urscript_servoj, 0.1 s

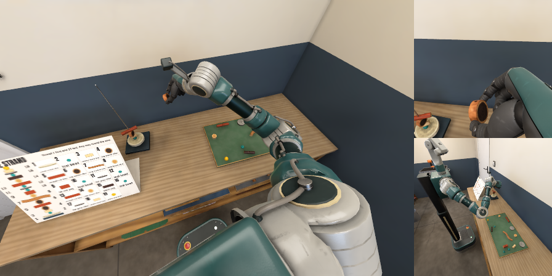R joints 42 43 -29 119 40 -75 77, 586 -107 334, 27 57 -77, 94 -34 8, 17, tips 15 25 124, 15 71 125, 7 44 66, -10 42 59, -22 41 53. Torso joints 728. Base. Head -28 55. Camera 117 -37 688, 51 -27 -82, -46 -89 0
servoj([0.7250, 0.7483, -0.5146, 2.0772, 0.6920, -1.3039, 1.3523])
rq_move(209)
set_thumb([0.015, 0.025, 0.124])
set_index([0.015, 0.071, 0.125])
set_middle([0.007, 0.044, 0.066])
set_ring([-0.010, 0.042, 0.059])
set_little([-0.022, 0.041, 0.053])
set_torso([0.728])
set_base([0.000, 0.000, 0.0000])
set_head([-0.4814, 0.9553])

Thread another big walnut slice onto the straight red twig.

servoj([0.7641, 0.6621, -0.5226, 2.0092, 0.7055, -1.1604, 1.2682])
rq_move(248)
set_thumb([0.015, 0.031, 0.123])
set_index([0.016, 0.065, 0.124])
set_middle([0.007, 0.044, 0.065])
set_ring([-0.010, 0.042, 0.058])
set_little([-0.022, 0.042, 0.052])
set_base([0.000, 0.000, -0.0001])
set_head([-0.4804, 0.9551])
